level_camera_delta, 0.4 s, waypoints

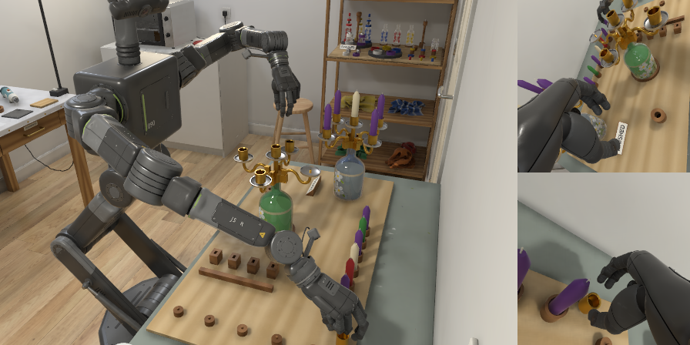R 167 747 674, 16 98 -10, 84 -19 -51, 40, tips 15 19 124, 24 75 125, 6 74 125, -10 40 66, -22 39 59. L 65 514 1370, 0 100 0, -32 0 95, 45, tips 15 -16 124, 24 -76 125, 6 -77 125, -10 -40 66, -22 -39 59. Base. Camera 1571, -1 48 88, 100 2 0

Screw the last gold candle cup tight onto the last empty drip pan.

R501523500500500500487t500507500i500495500m500492500r500500499l500500500 L500500500500500500499t500500500i500500500m500500500r500500499l501500500 B500500500
